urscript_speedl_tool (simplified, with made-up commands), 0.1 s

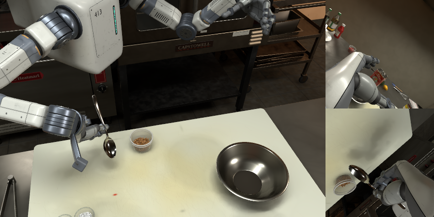R -164 636 592, 61 45 65, -70 69 18, 0, tips 16 39 124, 24 51 125, 6 52 125, -11 43 56, -22 42 51. L 231 393 784, -58 13 -81, -80 11 59, 96, tips 15 12 123, 21 -106 124, 4 -106 125, -13 -107 122, -28 -104 102. Camera 785, 1 69 73, 100 -1 0

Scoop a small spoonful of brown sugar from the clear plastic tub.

right: speedl(in_tool([-0.054, -0.074, 0.145, 0.56, -0.35, 0.58]), a=5)
right: rq_move(255)
right: set_thumb([0.000, 0.000, 0.000])
right: set_index([0.000, 0.000, 0.000])
right: set_middle([0.000, 0.000, 0.000])
right: set_ring([0.000, 0.000, 0.000])
right: set_little([0.000, 0.000, 0.000])
left: speedl(in_tool([0.000, 0.000, 0.000, 0.00, 0.00, 0.00]), a=5)
left: rq_move(0)
left: set_thumb([0.000, 0.000, 0.000])
left: set_index([0.000, 0.000, 0.000])
left: set_middle([0.000, 0.000, 0.000])
left: set_ring([0.000, 0.000, 0.000])
left: set_little([0.000, 0.000, 0.000])
